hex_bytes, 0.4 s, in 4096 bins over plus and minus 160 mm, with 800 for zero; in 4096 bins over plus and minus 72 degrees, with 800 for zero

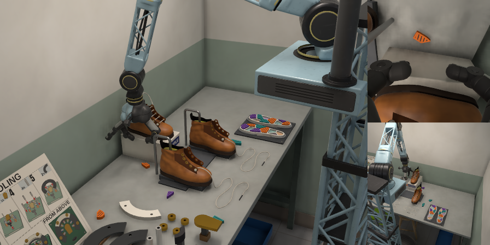R -198 826 1486, 2 100 9, -94 -2 34, 47, tips 0 -36 158, 30 124 157, 0 34 160, -30 125 157. Camera 945, -1 45 89, 100 3 0

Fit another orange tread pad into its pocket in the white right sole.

8427E0B07800800800B0C800800800800800800800800800800800800
